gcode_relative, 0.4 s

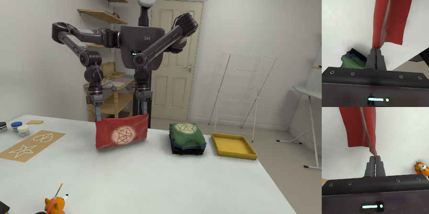R 533 -160 198, 18 11 -98, 85 49 21, 2. L 411 55 199, 18 10 -98, -85 -48 -21, 2. Base. Camera 1273 117 548, -94 3 -34, 1 100 7

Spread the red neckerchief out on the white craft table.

T1 G91 G1 X26.0 Y14.8 Z-26.3 A-1.4 B2.5 C0.0 S5.1
T2 G91 G1 X25.1 Y14.3 Z-27.2 A-1.3 B2.4 C0.0 S4.3
